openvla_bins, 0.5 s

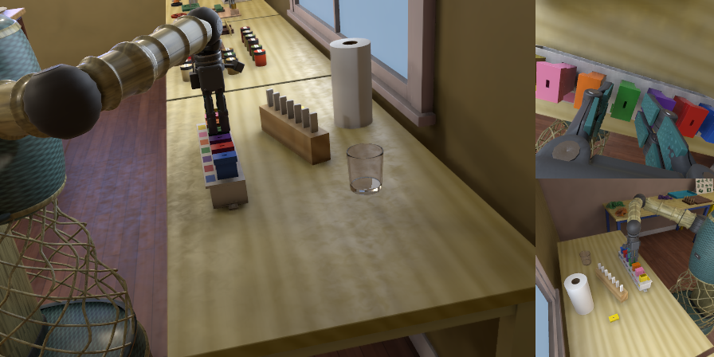R -123 -140 1363, 11 89 45, 16 43 -89, 44. Camera 604, -11 -89 -45

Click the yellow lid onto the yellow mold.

159 64 165 128 128 128 101
